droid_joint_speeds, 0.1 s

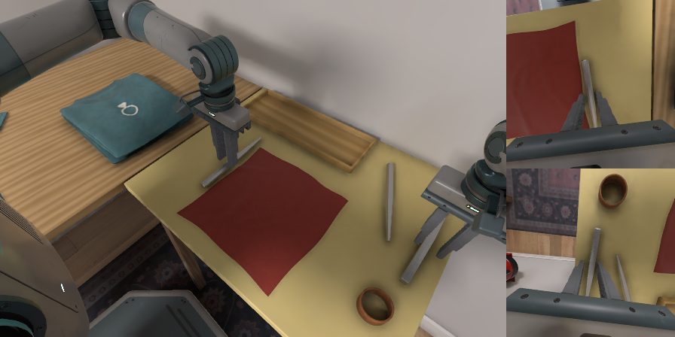R joints 89 55 -92 94 -91 87 -141, 627 -384 835, 0 0 -100, -1 100 0, 31. L joints 89 27 -92 117 87 -88 93, 506 72 835, 0 1 -100, -7 100 1, 28. Torso joints 599. Base. Camera 224 -320 1343, 45 48 -76, 71 -71 -3

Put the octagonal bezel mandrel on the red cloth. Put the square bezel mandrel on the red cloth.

[-0.05, 0.00, 0.00, 0.01, -0.03, -0.04, 0.00, 0.76, -0.06, 0.00, -0.03, 0.00, -0.07, 0.03, 0.01, 0.78, 0.001, 0.000, 0.000, 0.00]
